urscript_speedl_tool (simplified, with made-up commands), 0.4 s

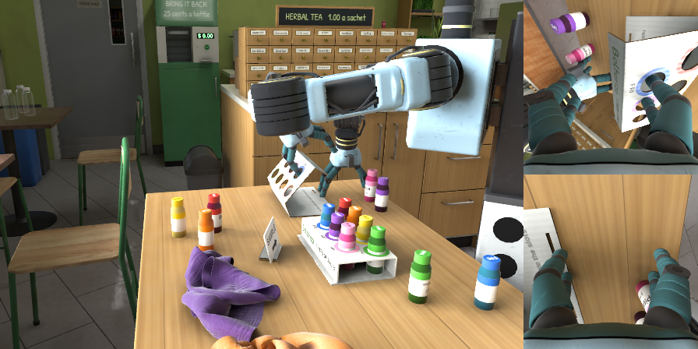R 241 415 1216, 4 99 16, 99 -6 10, 112, tips 19 -66 131, 19 66 131, -19 66 131, -19 -68 130. L 137 297 1123, 51 78 37, -82 57 -7, 93, tips 18 54 131, 19 -55 131, -19 -54 131, -19 55 131. Base. Camera 436, 0 29 96, 100 0 0

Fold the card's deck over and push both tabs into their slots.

right: speedl(in_tool([0.000, 0.000, 0.000, 0.00, 0.00, 0.00]), a=5)
right: rq_move(0)
right: set_thumb([0.000, 0.000, 0.000])
right: set_index([0.000, 0.000, 0.000])
right: set_middle([0.000, 0.000, 0.000])
right: set_ring([0.000, 0.003, 0.000])
left: speedl(in_tool([0.028, 0.025, 0.047, -0.18, -0.07, 0.24]), a=5)
left: rq_move(43)
left: set_thumb([0.000, 0.000, 0.000])
left: set_index([0.000, 0.000, 0.000])
left: set_middle([0.000, 0.000, 0.000])
left: set_ring([0.000, -0.003, 0.000])
set_base([0.000, 0.000, 0.000])
